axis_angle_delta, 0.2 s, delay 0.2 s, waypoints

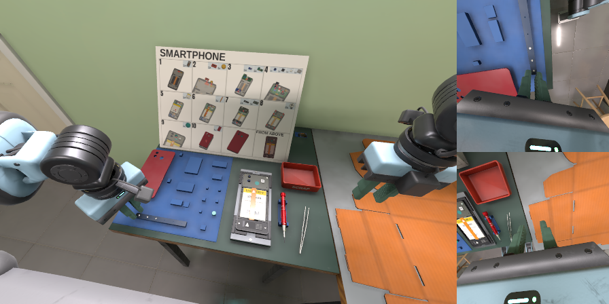R 436 -242 118, 0 0 -100, -1 -100 0, 30. L 362 261 27, 0 0 -100, -92 39 0, 9. Base. Head 9 49. Camera 222 12 442, 65 10 -75, 15 -99 0

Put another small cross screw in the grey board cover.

right position: 0.0 0.0 0.0; rotation: -0.20 -0.07 0.98 0.6
left position: 0.0 -0.1 -0.7; rotation: 0.30 0.36 -0.88 0.9; gripper: 1.0
base: 0.0 0.0 0.0
